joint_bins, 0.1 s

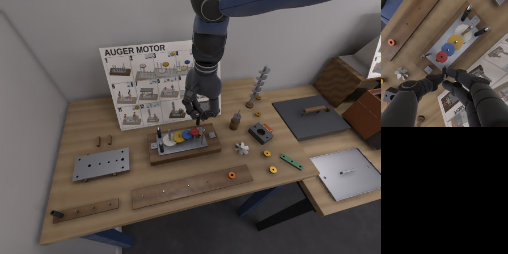R joints 107 27 -121 86 -68 17 119, 876 -183 125, 0 0 -100, 87 49 0, 0, tips 0 -13 177, 15 13 179, -15 6 176. Torso joints 751. Base. Camera 530 34 588, 53 -28 -80, -42 -91 4

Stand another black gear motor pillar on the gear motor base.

125 128 128 127 130 126 128 0 128 128 128 128 128 128 128 128 128 129 128 128 128
